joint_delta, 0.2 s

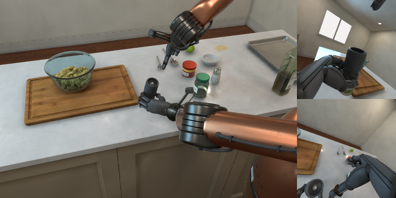R joints 9 53 30 99 84 -76 -24, 564 -156 273, 29 5 -95, 21 -98 1, 81, tips 13 -11 103, 18 89 104, 3 90 105, -10 90 102. L joints 6 105 28 74 -12 -78 28, 607 -108 126, 74 -64 -22, -67 -72 -16, 38, tips 14 -13 104, 17 -64 105, 3 -64 105, -10 -62 102. Torso joints 382. Camera 250 555 765, 36 -66 -66, -87 -49 2

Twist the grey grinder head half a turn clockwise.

R526465503523486536458500t500500500i500500500m500500500r500499500 L515494503491536558487485t501475494i500513498m500508498r500502500
